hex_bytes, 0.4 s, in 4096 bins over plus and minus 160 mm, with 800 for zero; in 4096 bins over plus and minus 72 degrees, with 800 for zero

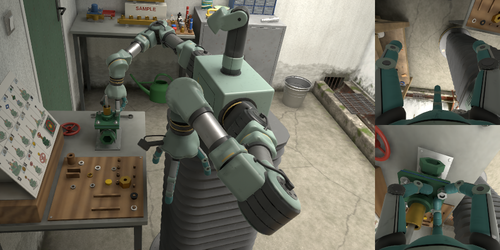R -260 856 1272, -7 99 -9, 99 6 -15, 25, tips 0 -19 132, 19 13 133, -17 9 132. L 26 601 628, 0 100 0, -73 0 68, 142, tips 0 82 147, 71 -41 147, -71 -41 147. Base. Camera 967, 5 57 82, 100 -9 0

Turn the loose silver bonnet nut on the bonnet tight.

85B9C57D9800800800D928008008007EA7E67F98008008008098098028008008000008008008008008008008008008007FF7FE801
